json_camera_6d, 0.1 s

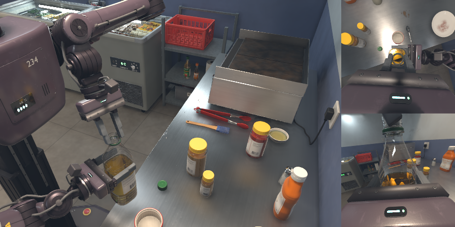R -146 140 768, 69 -44 57, 73 43 -54, 79. L -155 62 691, 27 90 33, -74 41 -54, 31. Camera 1693, 1 -79 -62
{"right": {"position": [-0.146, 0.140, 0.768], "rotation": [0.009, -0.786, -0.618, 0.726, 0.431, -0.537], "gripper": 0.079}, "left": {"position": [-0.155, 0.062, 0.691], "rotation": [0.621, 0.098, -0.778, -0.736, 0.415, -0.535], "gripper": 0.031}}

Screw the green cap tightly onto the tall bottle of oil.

{"right": {"position": [-0.146, 0.138, 0.768], "rotation": [0.010, -0.784, -0.621, 0.726, 0.433, -0.535], "gripper": 0.074}, "left": {"position": [-0.155, 0.061, 0.691], "rotation": [0.621, 0.098, -0.778, -0.735, 0.416, -0.535], "gripper": 0.062}}
